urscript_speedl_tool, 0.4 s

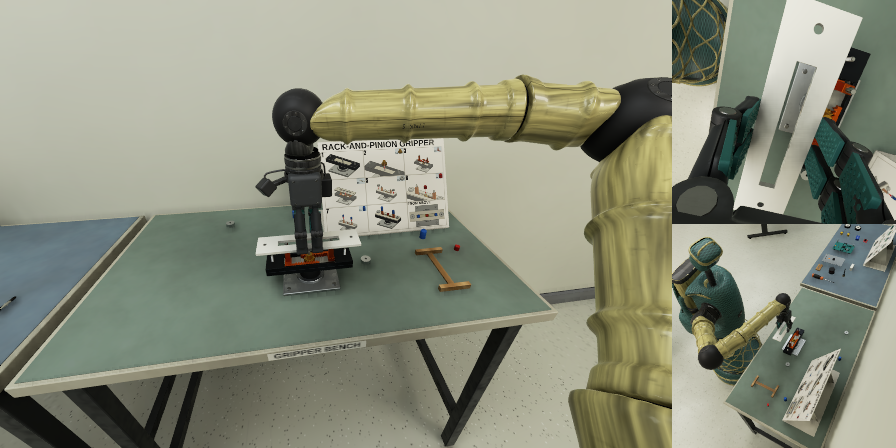R -57 313 455, 1 100 0, -15 0 99, 55. Head -14 32. Camera 488, 0 53 85, 100 0 0

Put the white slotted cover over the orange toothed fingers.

speedl(in_tool([0.002, -0.002, 0.065, 0.00, -0.01, -0.01]), a=5)
rq_move(151)
set_head([0.00, 0.00])
